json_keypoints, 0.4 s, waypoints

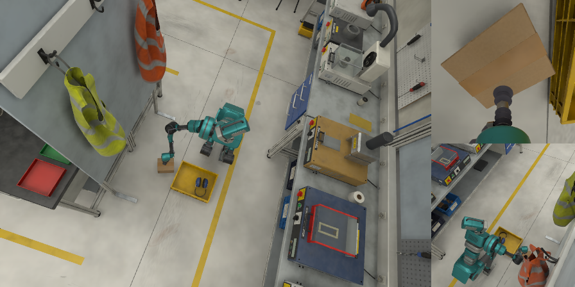R 373 -428 159, 0 2 -100, -5 100 2, 40. Camera 986 -139 2356, -41 4 -91, -31 93 18
{"arm": {"points": [373.1, -430.0, 278.9, 374.6, -458.1, 158.4, 371.5, -398.2, 159.3]}}

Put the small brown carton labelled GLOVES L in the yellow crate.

{"arm": {"points": [372.6, -436.7, 277.4, 373.6, -466.3, 157.3, 370.5, -406.4, 157.5]}}
